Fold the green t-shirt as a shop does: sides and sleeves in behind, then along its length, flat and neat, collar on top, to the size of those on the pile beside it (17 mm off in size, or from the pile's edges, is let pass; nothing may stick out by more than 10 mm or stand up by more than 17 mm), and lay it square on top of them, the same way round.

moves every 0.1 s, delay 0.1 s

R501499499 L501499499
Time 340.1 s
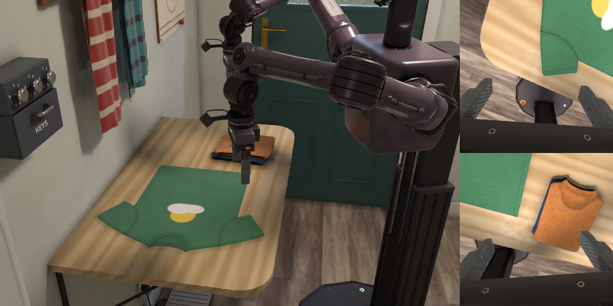C528 R500642631500600500481500598110e564559670 L507654517500600500481500598110e563576470

B503502495
B511507482
B522513465
L499502498 B531517451
B538521441
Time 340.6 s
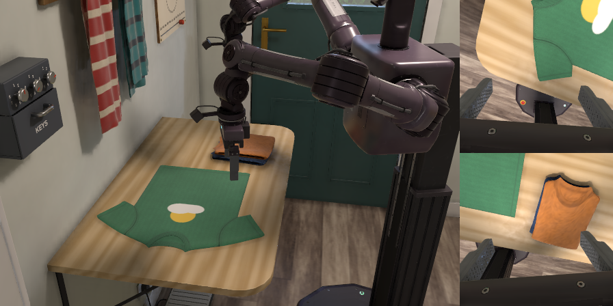C528 R500642636500600500491500600110e566559668 L495654523500600500491500600110e545577470

B542523436
B541522436
B537520442
B530516452
B521512465
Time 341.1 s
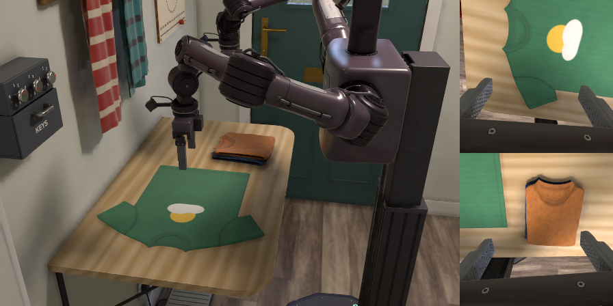C528 R497642648500600500513500599110e571559665 L467654539501600500514500599110e505576476

R504499500 B511506482
hold
hold
hold
hold
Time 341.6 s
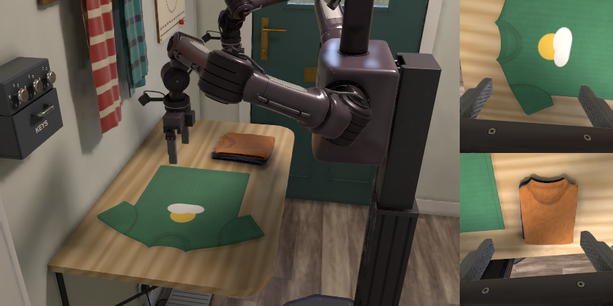C528 R499642650500600500516500599110e572559664 L465653542500600500517500599110e500576477

hold
hold
hold
hold
hold
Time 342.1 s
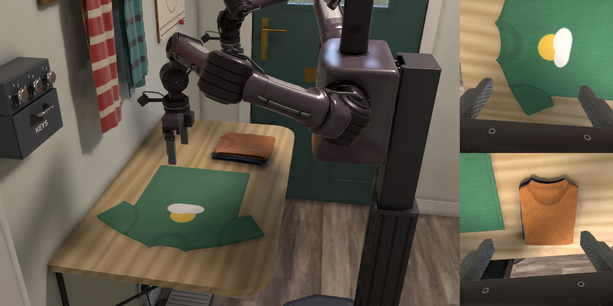C528 R498642650500600500516500599110e572559664 L464654542500600500517500599110e500576478

hold
R501497499 L501497499
R500490499e496490498 L500490499e499492502
R501481499e496481499 L501482499e499483502
R502475499e497477499 L502477499e499478502
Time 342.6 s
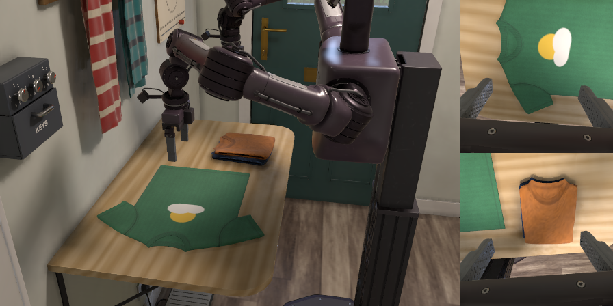C528 R498638650500600500517500599110e572555664 L464649542500600500517500599110e500572478

R502474498e497477498 L502475498e500478503
R501476498e496478498 L501476499e500479503
R500482499e495480499 L501482499e498482503
R500490500e495486501 L501491499e498488502
R501497499
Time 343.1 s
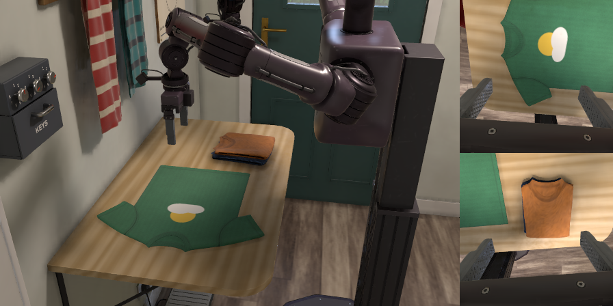C528 R498627650500600500516500599110e572544664 L465639542500600500517500599110e500561478

hold
hold
hold
hold
hold
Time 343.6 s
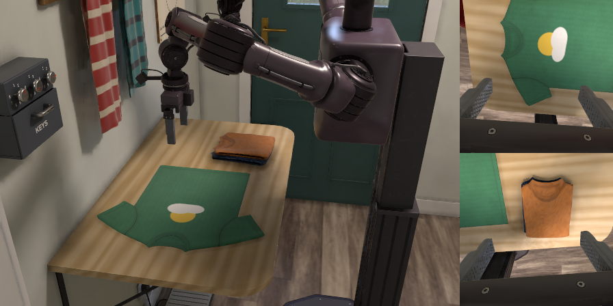C528 R498627650500600500516500599110e572544664 L465639542500600500517500599110e500561478

R501499502
R502498505500501501500
R503497508500502502500
R504496512499503503500
R505496516499503504500e511502503
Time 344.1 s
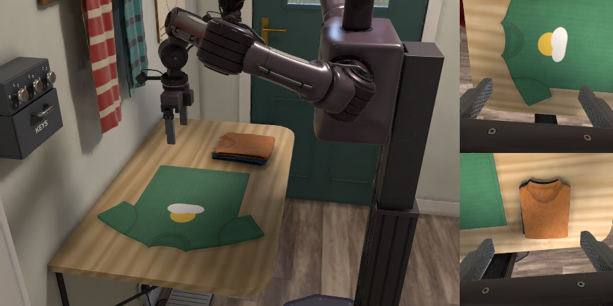C528 R499626654498600499519502598110e575546666 L464639542500600500517500599110e500561478

R506496519499503504500
R507496520499504504500
R508497521498504505500e516508507
R509499522497504505500e518509507
R509501523497504505500e518513508
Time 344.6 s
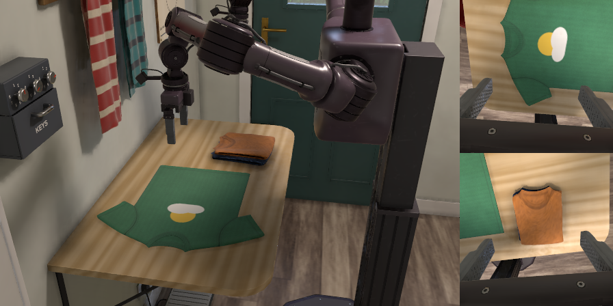C528 R502625666489599495526508596110e586550670 L464639542500600500517500599110e500561478

R510504522497504506500e518516509
R510507520496504506500e518519509
R509511517495503506500e516522510
R508515513494501506500
R506520509493500506500
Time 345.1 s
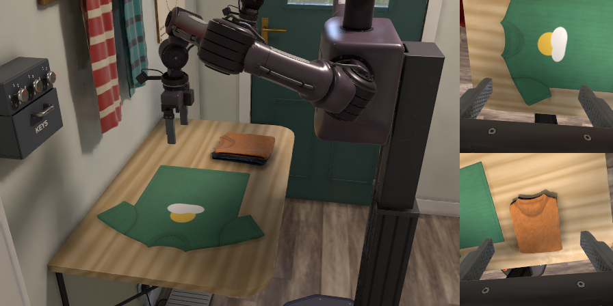C528 R506631678477596486529521593110e597563676 L465639542500600500517500599110e500561478

R503526503492498505500e507534511
R499530496492496505500e501538511
R494535488491493505500e496541511
R489537478491490505500e489541510
R485538469491487505500e482542509
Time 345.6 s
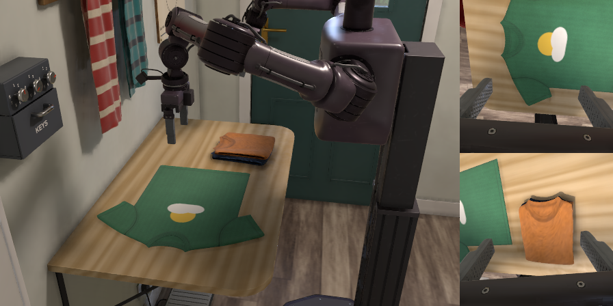C528 R503649674470589466516539590110e597583682 L465639542500600500517500599110e500562477

R482537462492485505500e477542506
R479535456493483505500e471540504
R478531451495481505500e466533501
R476525448497480506500e459526500
R478522447499479505500e457522496
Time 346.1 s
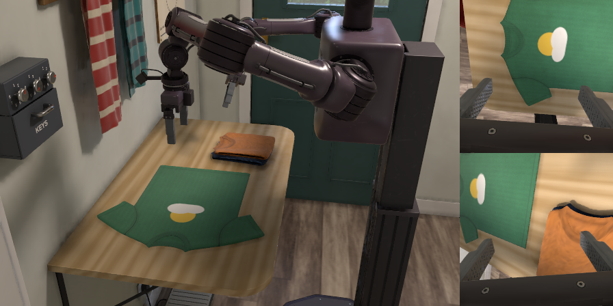C528 R491668649478582446481550584110e581602683 L464639542500600500517500599110e500562477

R480520448501477505500e455514493
R482516451503476506500e454507491
R484512456505477506500e455502489
R486511460507477505500e455496486
R488509467509477505500e456491484
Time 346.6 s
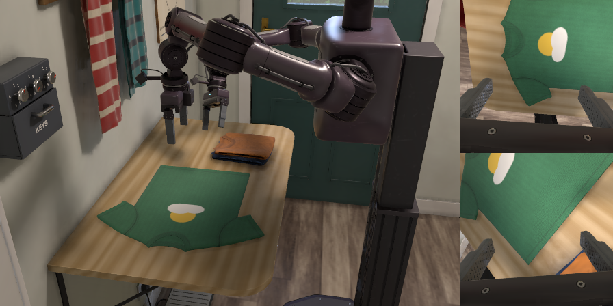C528 R481677624495584446441541569110e557605677 L464639542500600500517500599110e500561477

R489506474510478506500e460485484
R490505482511479506500e463482483
R491503488512480505500e466482481
R490501494513482505500e468479481
R490499500513484505500e474477481
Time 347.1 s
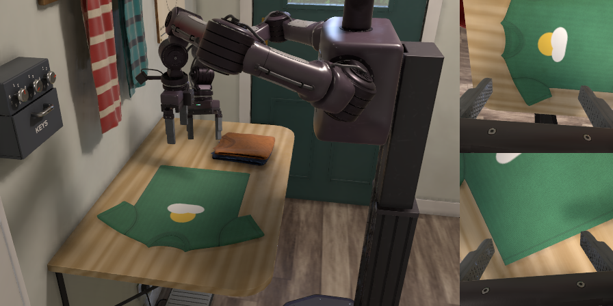C528 R475680615504594465414521546110e538595668 L464639542500600500517500599110e500561477

R490497505513485504500e477479481
R490496508512486504500e481479482
R490494510512488503500e483481482
R490492511511490503500e485480482
R491494511510492503500e488483484
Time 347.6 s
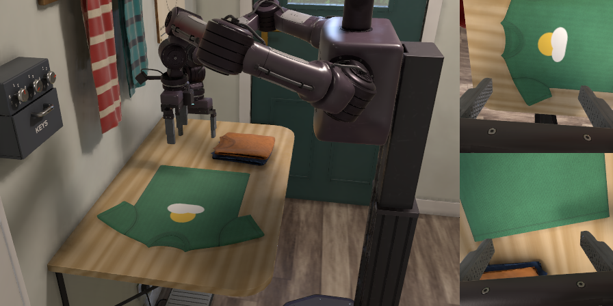C528 R469678619503599488403506525110e530582659 L464639542500600500517500599110e500561477

R493493510508493503500e491488487
R495493508507494502500e493492490
R496494506505496501500e493493490
R498496504503498501500e495496493
Re497499496
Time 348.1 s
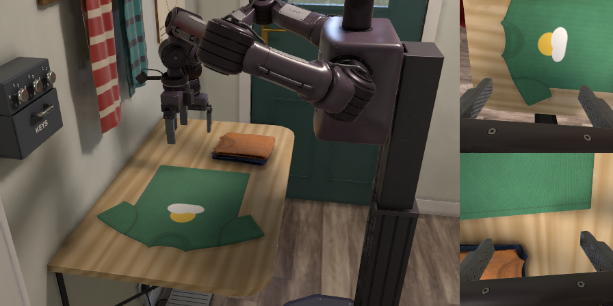C528 R465675624500600500401500516110e527577655 L464639542500600500517500599110e500561477

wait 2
R501500500
R501500500500500500495 L500501499500501500495
R500504500 L497509497500507500500e499500504
R498508499500500500490 L493518495500513500490e500498505
R496509499 L491522495500515500500e500497506
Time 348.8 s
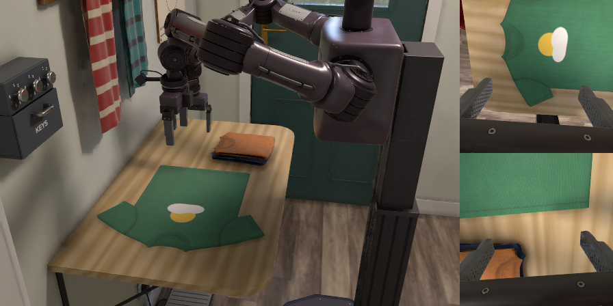C528 R465677624500600500401500516100e527578654 L463642541500600500524500597110e500561478

R496509499500500500495 L491522494500515500489e499498507
R496509499 L491521494500515501500e497502505
R497509499501500500495 L492521494500515501495e495507504
R497509499 L492522494501516500500e495509505
R497510499500500500495 L491522494501516500495
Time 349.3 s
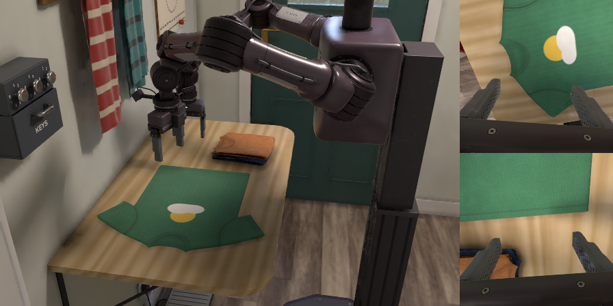C528 R462682624500600500401500517090e524581651 L458655538500600500552500586090e499562480

R496509499 L491521494500515500500
R496509499500500501495 L491521494500515501495
R497510500 L491522495500515501500
R498509500500500500494 L492522494500515500494e492518505
R497509499 L492522494500515500500e492520504
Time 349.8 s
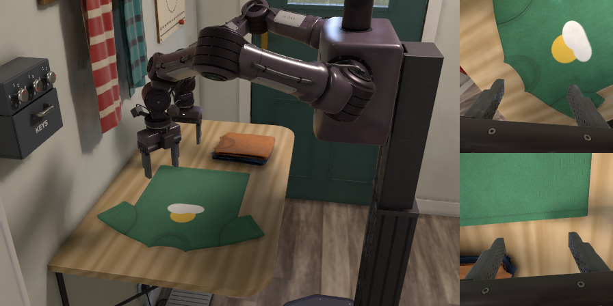C528 R459688623500600500401500517074e521585649 L452668535500600500575500566074e496569482

R497510499500500500495 L491522494500515501495e493519505
R497509499 L491521494500515501500e494519505
R497509500500500500495 L491521494500515500495e494520506
R497509500 L492521495500515500500e494518509
R496509499500500501495 L492522495500515501495e495518508
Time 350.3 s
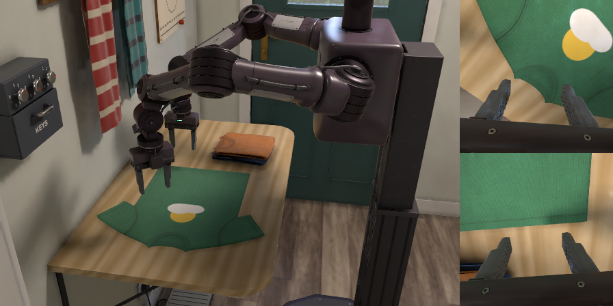C528 R457694623501600500401501517064e519589645 L446680532501600500591500541064e493578483

R497509499 L491522494500516501500e496519506
R497509500500500500495 L491521494500516500495e496520507
R496509500 L491521495500515500500e496519510
R497510499500500500495 L491522495500515500495e496518511
R497509499 L491521495500515501500e498521511
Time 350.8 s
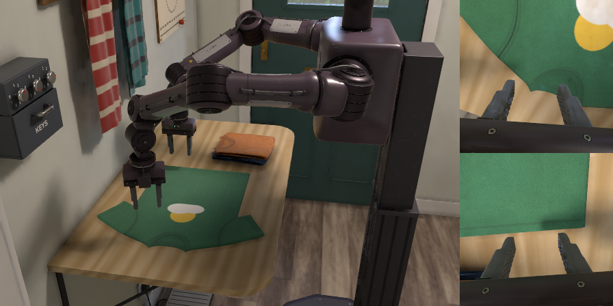C528 R454699623500600500401500516054e517592642 L441692529500600500599500515054e491586485

R497509499501500500495 L492521495500515501495e497522510
R498509500 L492521494500515500500e499523513
R498508500 L492520494500514500500e500522514
R499505500 L496511497500509501500
L500503499
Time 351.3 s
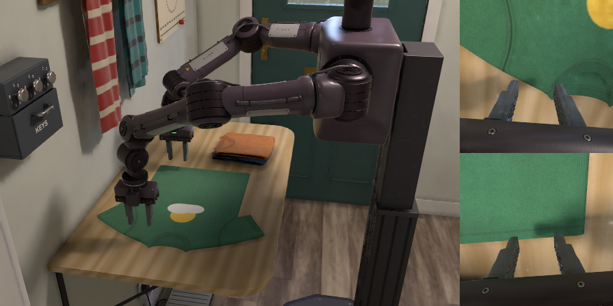C528 R452705623501600501401501517044e515597638 L435705526500600500599500485044e491597490

hold
hold
hold
hold
R502499500 L502499499
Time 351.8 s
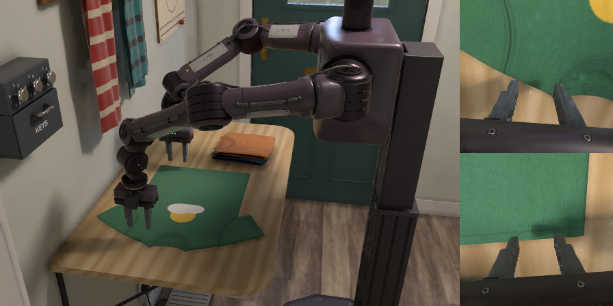C528 R451705623500600501401500516044e515597638 L435705526500600500599500483044e491597490

R503498500 L503499499
hold
hold
hold
R501509500 L501508499
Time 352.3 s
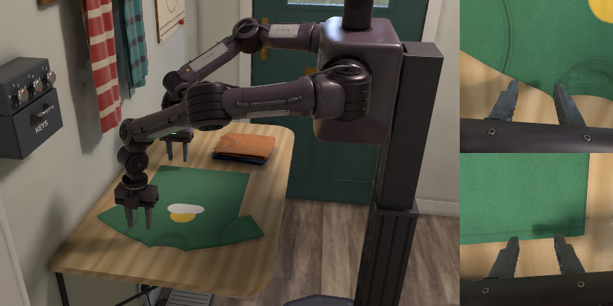C528 R452705623500600501401500517044e515597638 L435705526500600500599500483044e491597490

R501518500 L500517500
R502518500 L500518500
R502514500e500518492 L500513500
R502510500e501517493 L502509500
R503506500e499513493 L503506500
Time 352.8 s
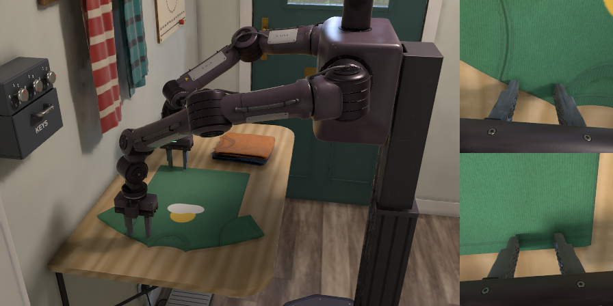C528 R452714623501600501401501517044e515604635 L435713526500600500599500484044e491603493

R502503500 L502503499
R502502500 L501502499
hold
hold
R502501500500500500496 L501501499500500500496
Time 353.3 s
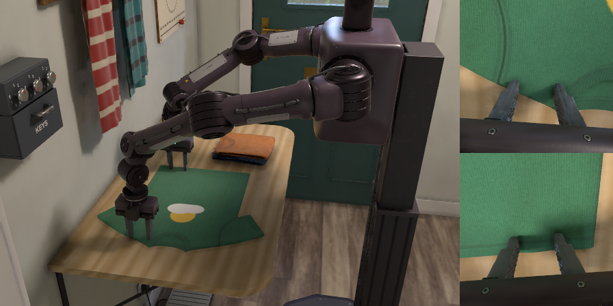C528 R452714623500600501401500517044e515606635 L435714526500600500599500484044e491604494

hold
L502500499
L502500499500500500500
hold
hold
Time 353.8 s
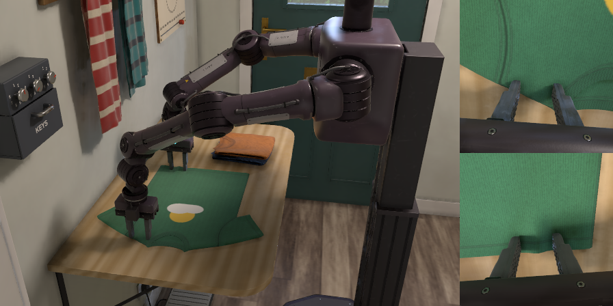C528 R452714623500600501401500517040e515606635 L435714526500600500599500484040e491604494

R502501500500500500496 L502500500500500500496
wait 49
R502501500500500500496 L501500499500500500496
hold
hold
hold
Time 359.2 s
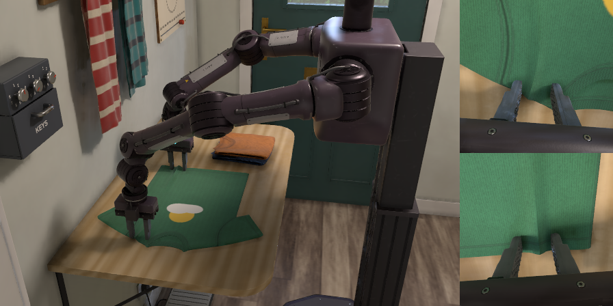C528 R452714623500600501401500517036e515606635 L435714526500600500599500484032e491604494

hold
hold
hold
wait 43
R502501500500500500496 L502500500500500501496
hold
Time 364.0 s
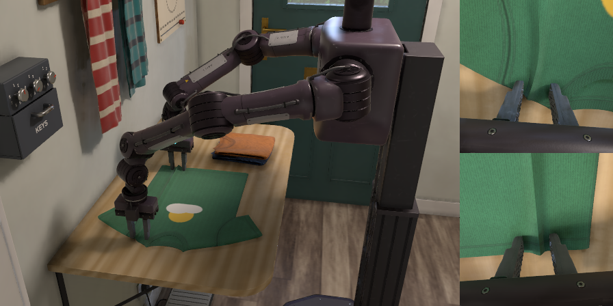C528 R451714623500600501401500517032e515606635 L435714526500600500599500484032e491604494

L502500499500500500500
R502501500500500500497
R502501500500500500490
L501500500
R503501500500500500509
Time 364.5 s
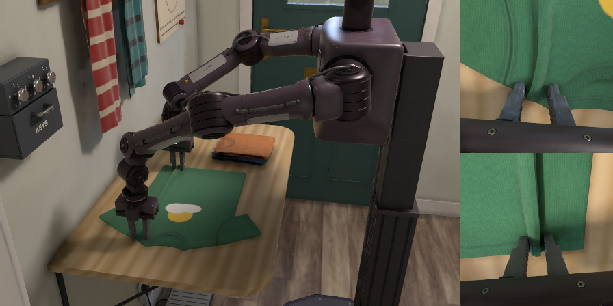C528 R451714623500600501401500517019e515606635 L435714526500600500599500484028e491604494

hold
hold
hold
hold
R502501500
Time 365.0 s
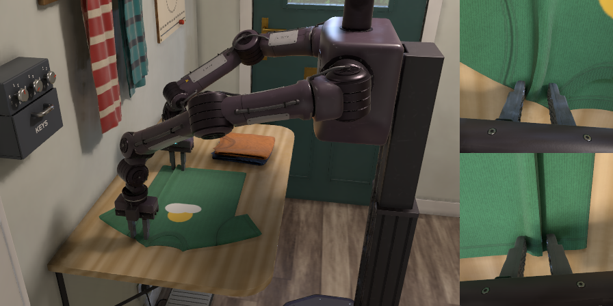C528 R452714623500600501401500517028e515606635 L435714526500600500599500484028e491604494

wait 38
R502501500500500500496 L501500500500500500496
hold
hold
hold
hold
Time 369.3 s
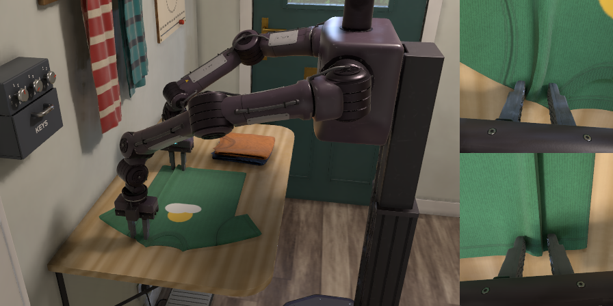C528 R452714623500600501401500517024e515606635 L435714526500600500599500484024e491604494

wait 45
R502501500500500500496 L502500499500500500496
hold
hold
hold
L501500500500500501497
L501500500500500501490
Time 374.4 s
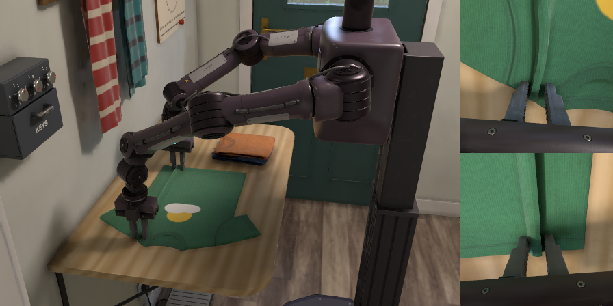C528 R451714623500600501401500517020e515606635 L435714526500600500599500484018e491604494

L501500500500500500500
R502501500500500500496 L502500499500500500505
hold
hold
hold
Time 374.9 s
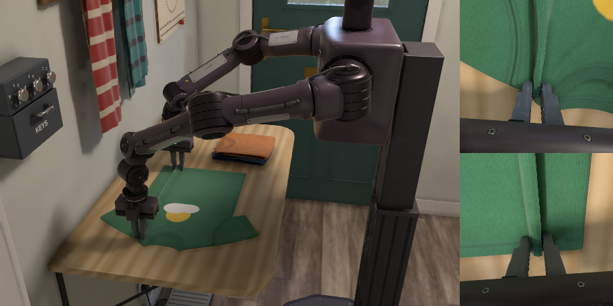C528 R451714623500600501401500517016e515606635 L435714526500600500599500484016e491604494

R502501500500500500496 L501500500500500500496
hold
hold
hold
R502501500500500500496 L502500499500500500496
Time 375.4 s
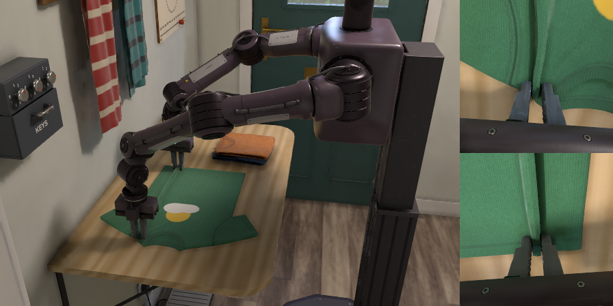C528 R451714623500600501401500517012e515606635 L435714526500600500599500484012e491604494

hold
R502501499500500500497
hold
R503501500499500500495 L501500499500500500495
hold
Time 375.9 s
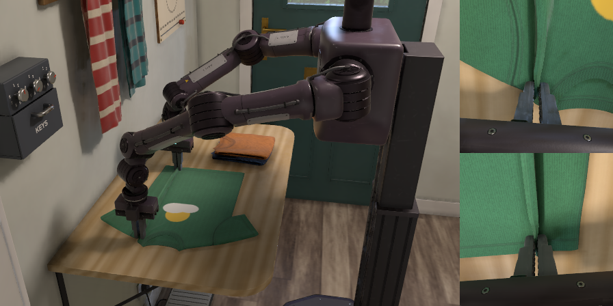C528 R451714623500600501401500517003e515606635 L435714526500600501599500483003e491604494

hold
hold
R502498500 L502497499
R502495500 L502494499
R502491500 L501491499
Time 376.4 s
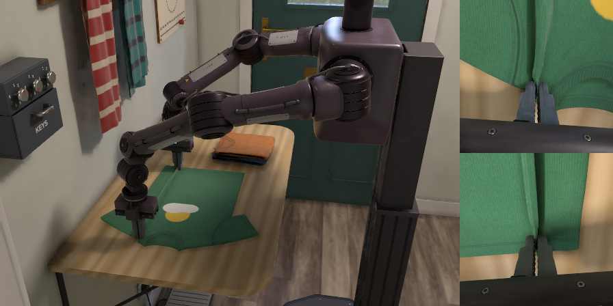C528 R451714623500600500401500516003e515605636 L435714526500600501599500483003e491604493

R503487501 L501487499
R503485501 L502485499
R502484500 L502485499
R501483500501500501500 L501482499500500501500
R500480500501500502500 L500480499500500502500
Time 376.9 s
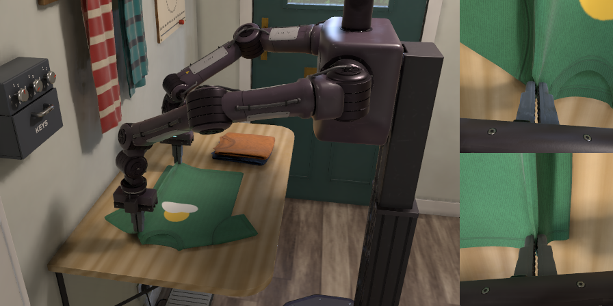C528 R451706623499600500401499516003e516600640 L435706525499600501599501483003e491598489

R499476500501500503500 L499476500500500504500
R498472501501500505500 L499473500501500505500
R498470501501500506500 L498469500501500506500
R498468501501500507500e507481512 L497468500501499507500e503481488
R497467501501500508500e508480511 L496467501501499508500e504480487
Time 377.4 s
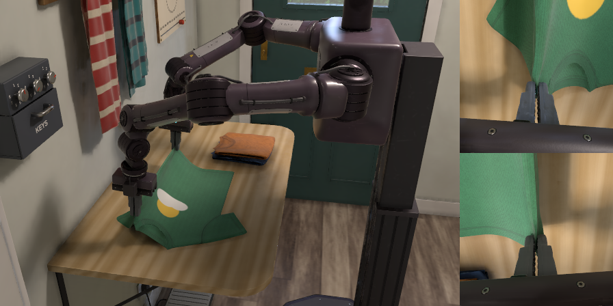C528 R450690623489599502402489516003e520590648 L433690526489599502598511484003e492588480

R496467501502500508500 L496467501502500508500e505483486
R495467501502500508500 L496467501502500508500
R495467500501500507500 L495467500501500507500
R495468501501500507500 L495467500501500507500
R495468501501500507500 L495467501501500507500
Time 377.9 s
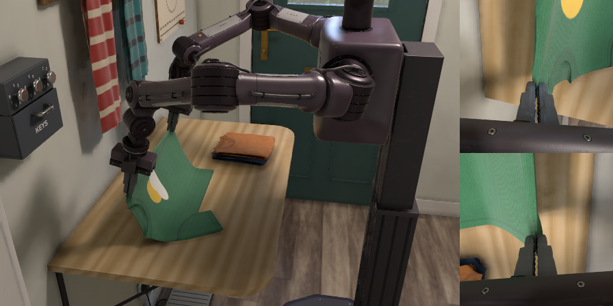C528 R446672624475597504405474516003e526581654 L430672526474597504595526484003e496579472

R494466501501500507500 L494467501501500507500
R493465501502500507500 L493466501501500507500
R493465502502500507500 L493465501501500507500e506484497
R493466501501500507500e505486500 L492465501501500507500
R493467501501500507500 L493467501501500507500
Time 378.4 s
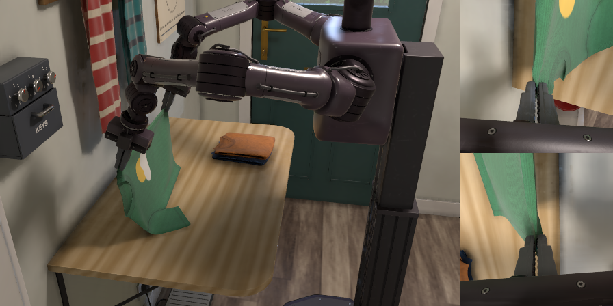C528 R442653624462592506409462515003e531573657 L425653527462592506591539485003e500571468

R493469502502500506500 L494469501501500506500
R493471502501500505500 L494471501501500506500
R494474501501500505500 L494474501501500505500
R495477501501500505500 L495477501501500504500
R496480501501500504500 L496479501501500504500
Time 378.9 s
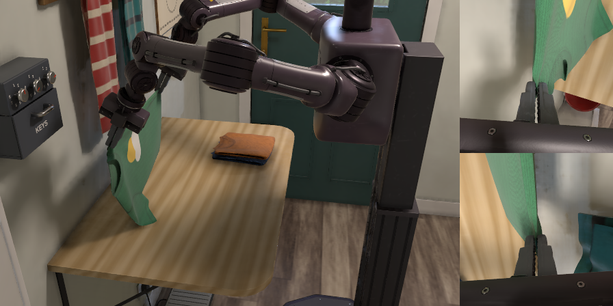C528 R438638625453588508413452514003e534568658 L421638527453588508587548485003e502566466

R497481500501500503500 L496481501
R497482500500500503500 L497482500500500503500
R497483500500500503500 L497483501500500503500
R498484501 L498485501501500503500
R498487501501500502500e498493494 L498487500
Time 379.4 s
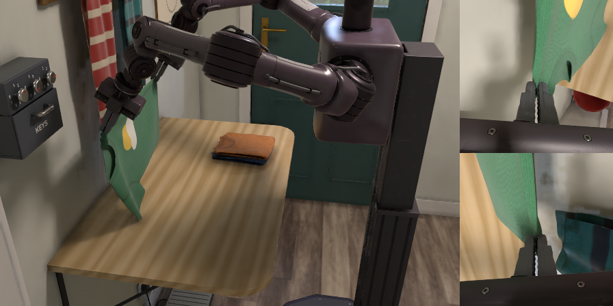C528 R435630625449586508416448514003e535566658 L419629528449586509584552486003e503564466

R498490500 L498489499
R500493500 L500493500
R501497500 Le499496505
hold
hold
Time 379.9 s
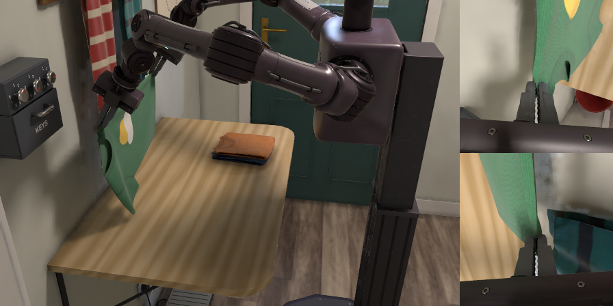C528 R434626626448585509416447513003e535563657 L418626528448585509584553486003e504562467

hold
hold
hold
hold
hold
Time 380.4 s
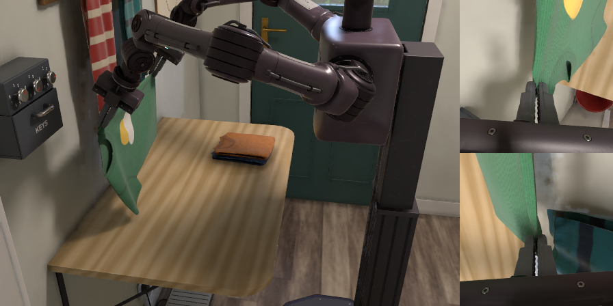C528 R434626625448585509416447513003e535563657 L418626528448585509584553486003e504562467

R502505500 L502505499
R503511500 L502511499
R503513500 L503513500
R503511500 L504511500500500501500
R505510499 L505510499
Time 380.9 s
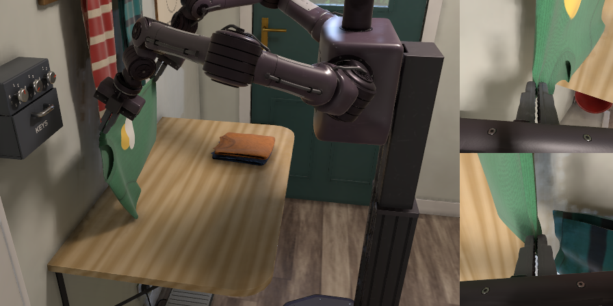C528 R435632626448585509416447514003e535566658 L419631528448585509584553486003e504564466

R507509499 L506509498
R509508499 L509508498
R512506498 L512506498
R517505497 L518505497
R522504496 L522504496
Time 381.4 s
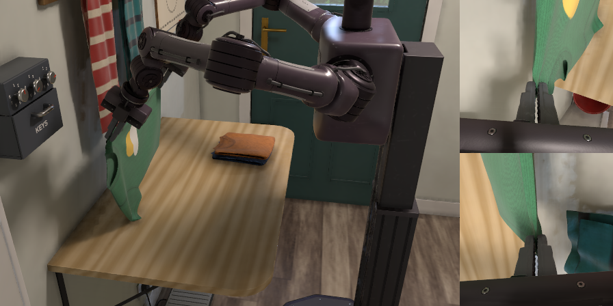C528 R440636625448585509416447513003e537568661 L424636527448585509584553486003e505566462

R526504495 L526504495
R528504495 L528505495
R527506495 L527506495e506500491
R525507495 L525507495
R524509496e508502506 L524509495
